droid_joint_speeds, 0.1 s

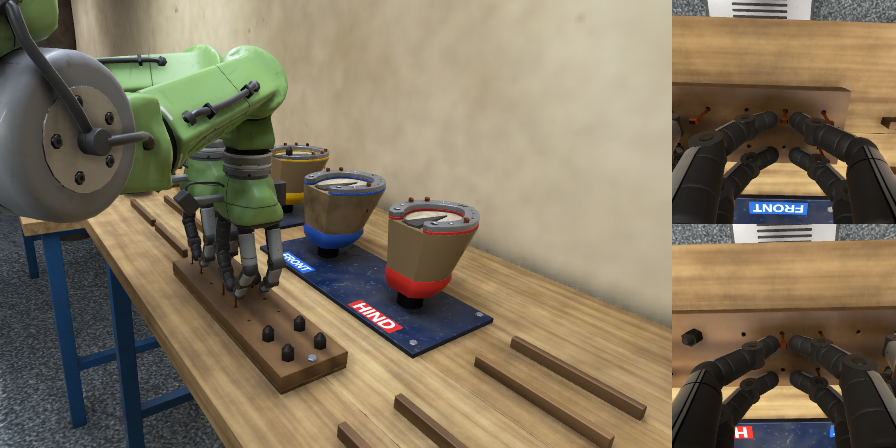R joints -38 -25 37 87 137 123 86, 319 -9 55, 0 0 -100, 0 100 0, 8, tips 18 -11 147, 18 12 147, -18 13 146, -18 -13 146. L joints -21 -37 41 93 41 -119 -29, 318 108 55, 0 0 -100, 0 100 0, 9, tips 18 12 147, 18 -14 146, -18 -12 146, -18 13 146. Torso joints 818. Base. Camera 58 -527 346, 58 74 -33, 80 -60 6

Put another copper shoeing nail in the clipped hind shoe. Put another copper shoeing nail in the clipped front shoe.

[-0.02, 0.02, -0.01, -0.01, 0.01, -0.01, 0.02, 1.00, 0.000, 0.012, 0.000, 0.000, -0.011, 0.000, 0.000, -0.009, 0.000, 0.000, 0.000, 0.000, 0.00, 0.00, 0.00, 0.00, 0.00, 0.00, 0.00, 0.99, 0.000, -0.011, 0.000, 0.000, 0.010, 0.000, 0.000, 0.014, 0.000, 0.000, 0.000, 0.000, 0.000, 0.000, 0.000, 0.00]
